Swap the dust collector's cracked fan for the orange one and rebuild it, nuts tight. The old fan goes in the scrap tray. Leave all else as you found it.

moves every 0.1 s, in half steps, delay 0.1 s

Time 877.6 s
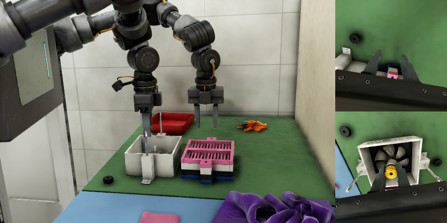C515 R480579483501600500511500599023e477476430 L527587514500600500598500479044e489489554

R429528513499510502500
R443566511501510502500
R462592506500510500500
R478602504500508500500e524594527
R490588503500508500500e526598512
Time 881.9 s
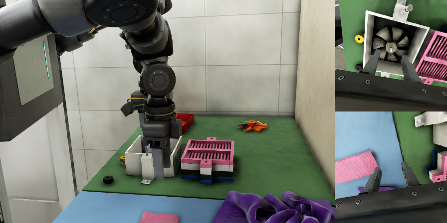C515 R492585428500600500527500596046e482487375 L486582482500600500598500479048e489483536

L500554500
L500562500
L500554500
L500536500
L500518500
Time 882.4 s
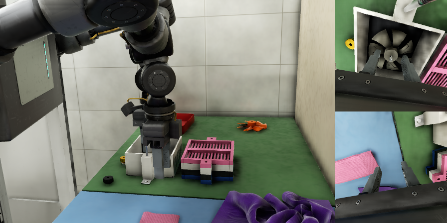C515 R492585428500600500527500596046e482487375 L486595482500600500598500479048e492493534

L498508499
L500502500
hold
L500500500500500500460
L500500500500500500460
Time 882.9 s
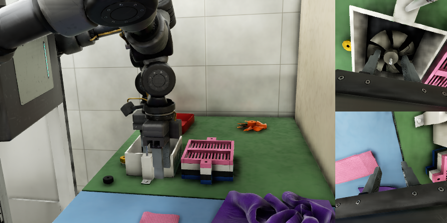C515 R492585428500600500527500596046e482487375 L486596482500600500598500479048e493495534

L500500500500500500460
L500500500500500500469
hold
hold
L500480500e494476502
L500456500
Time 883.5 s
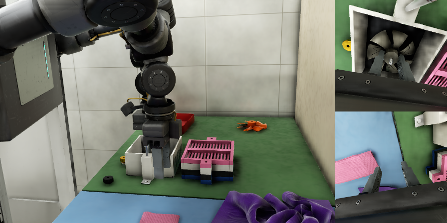C515 R492585428500600500527500596046e482487375 L486595482500600500598500479031e492494534

L500426500
L501402502
L502386508
L505382517e463412537
L511388539e457420555
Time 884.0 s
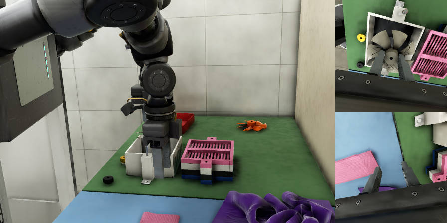C515 R492585428500600500527500596046e482487375 L486574483500600500598500479031e488480538

L518404559e457436572
L530432585e460460590
L537462604e465482599
L540494616e470504602
L539514618e475518596
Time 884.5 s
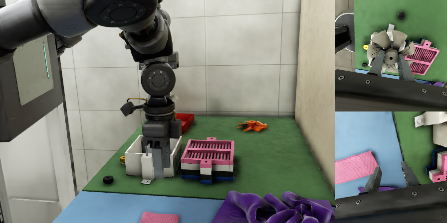C515 R492585428500600500527500596046e482487375 L494556505500600499598500479031e476467562

L538528614e478530587
L537538612e479536581
L536546610e479540574
L536550610e479540566
L536554608e480542562
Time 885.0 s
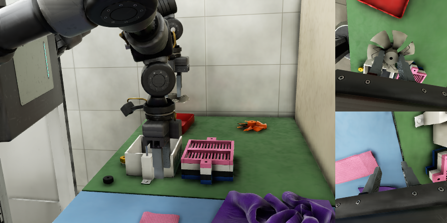C515 R492585428500600500527500596046e482487375 L502565531500600500598500479031e472474579

L535556606e480544555
L535558605e482544548
L534560603e484544542
L533558599e488552539
L531554589e491554534
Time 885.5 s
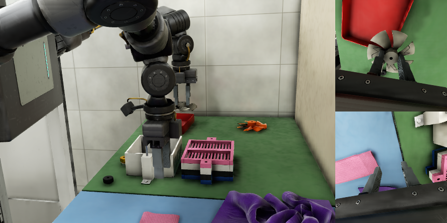C515 R492585428500600500527500596046e482487375 L512581560500600500598500479031e467488594

L523542568
L517528547
L508514523
hold
hold
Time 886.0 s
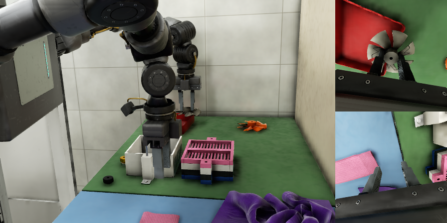C515 R492585428500600500527500596046e482487375 L515587570500600500598500479031e465494597

hold
hold
B496500500
B483500500
B468500500
B459500500
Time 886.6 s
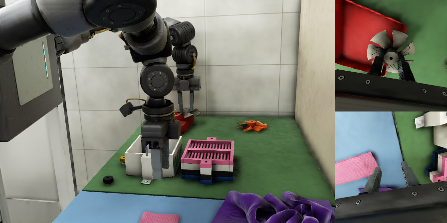C515 R490585428499600500527500596046e479487375 L513588570499600500598501479031e462494597

L490492501 B459500500
B469500499
B484500499
hold
hold
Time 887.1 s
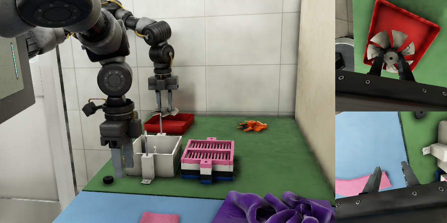C515 R470584429501600500527500596046e461487375 L493586571501600500598499479031e445494598

hold
hold
hold
hold
hold
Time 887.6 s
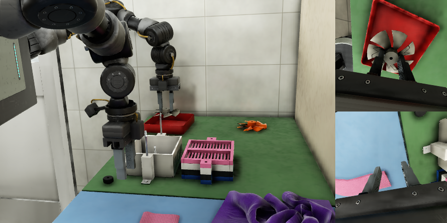C515 R471584429500600500527500596046e461487375 L495587571500600500598500479031e445494598

L502504501
L501510502
L501530502
L501548502
L501552502e505540505
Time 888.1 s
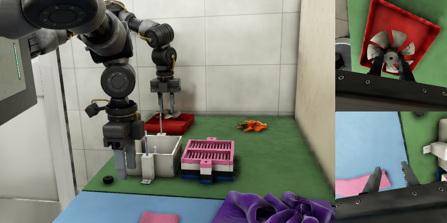C515 R472585429500600500527500596046e461487375 L495591571500600500598500479031e447497598

L500544500e507542502
L500532500e504526501
L500520500e504516499
Le502508499
L500502500
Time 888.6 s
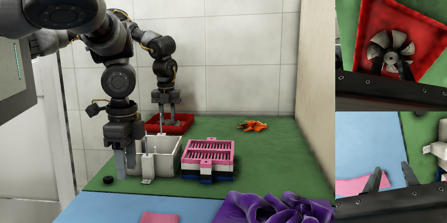C515 R472585429500600500527500596046e461487375 L495600571500600500598500479031e448503598

hold
hold
L500502500500500500517
hold
hold
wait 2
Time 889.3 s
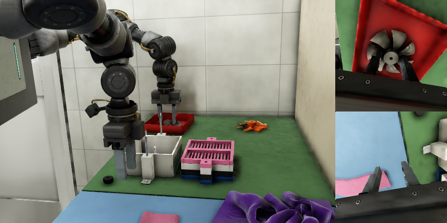C515 R472585429500600500527500596046e461487375 L495600571500600500598500479048e448503598

hold
L498492501
L500478500
L500464500
L500460500
L498470501
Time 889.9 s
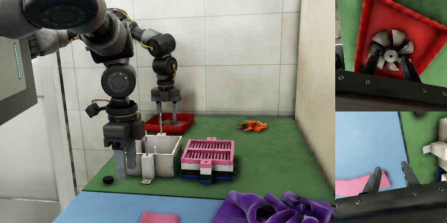C515 R472585429500600500527500596046e461487375 L495595571500600500598500479048e446500599

L500484500
hold
hold
B501500500
B510500500
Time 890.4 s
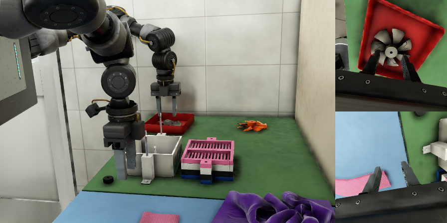C515 R472585429500600500527500596046e461487375 L495593571500600500598500479048e446499599

B524500500
B537500500
B542500500
L506504498 B538500501
B525500501
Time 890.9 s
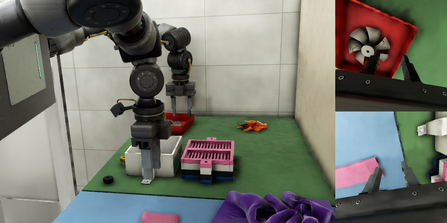C515 R491585428499600500527500596046e480487375 L514593571499600500598500479048e464499598

hold
hold
hold
hold
hold
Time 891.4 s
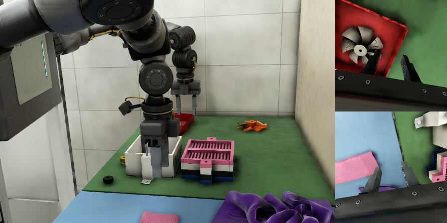C515 R491584428500600500527500596046e482487375 L514592571500600500598500479048e466499598

hold
hold
hold
hold
hold
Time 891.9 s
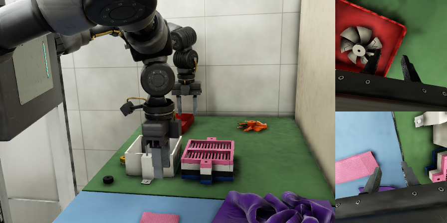C515 R492584428500600500527500596046e482487375 L515592571500600500598500479048e466499598

hold
B500500494
B500500480
B500500463
L503498495 B500500449
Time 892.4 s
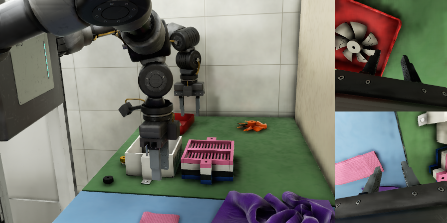C515 R490584424500600500531500595046e480487372 L519593566500600500597500476048e469499596

R500502494 L502498493 B500500439
B500500434
L499500498 B500500433
R498498501 B500500436
B500500442
